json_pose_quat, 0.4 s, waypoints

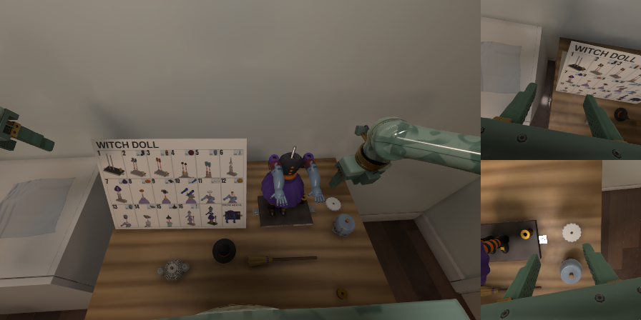R 432 -325 157, 11 4 -99, 14 -99 -3, 62. L 424 395 375, 34 -4 -94, -9 -100 1, 68. Base. Head -3 52. Camera 123 -4 681, 61 -4 -79, -6 -100 0
{"right": {"position": [0.432, -0.325, 0.157], "rotation": [0.017, -0.996, -0.071, -0.058], "gripper": 0.062}, "left": {"position": [0.424, 0.395, 0.375], "rotation": [0.014, 0.983, -0.043, 0.175], "gripper": 0.068}, "base": [0.000, 0.000, 0.000], "head": [-0.057, 0.908]}

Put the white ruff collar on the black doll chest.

{"right": {"position": [0.438, -0.351, 0.070], "rotation": [0.005, -0.991, -0.083, -0.101], "gripper": 0.066}, "left": {"position": [0.424, 0.395, 0.374]}}
